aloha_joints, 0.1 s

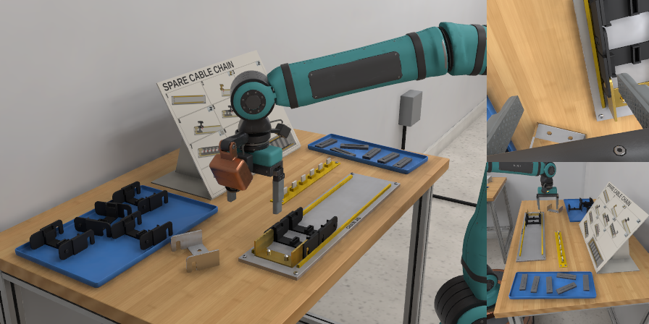R joints -50 -10 113 0 78 -54, 373 373 934, -1 0 -100, -97 -24 1, 101. Camera -521 1189 1504, 70 -61 -37, -67 -75 -2
[-0.873, -0.176, 1.965, 0.004, 1.356, -0.939, 0.92]

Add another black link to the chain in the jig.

[-0.871, -0.069, 1.863, -0.001, 1.344, -0.932, 0.92]
